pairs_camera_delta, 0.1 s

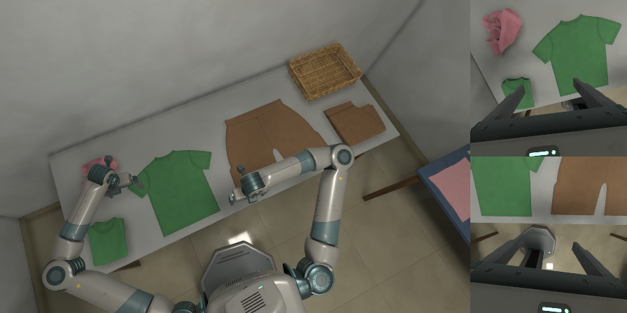R 52 180 1174, -3 33 94, 95 -28 13, 128. L -486 153 1208, -3 33 94, 95 -28 13, 128. Base. Camera 1519, 3 -33 -94

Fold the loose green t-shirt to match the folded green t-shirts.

R: position x=-3 y=-1 z=+1 rotation rx=-0.1 ry=+0.1 rz=+0.0 | L: position x=-3 y=-1 z=+3 rotation rx=-0.1 ry=+0.1 rz=-0.1 | base forward=+27 left=+24 turn_left=+1.4
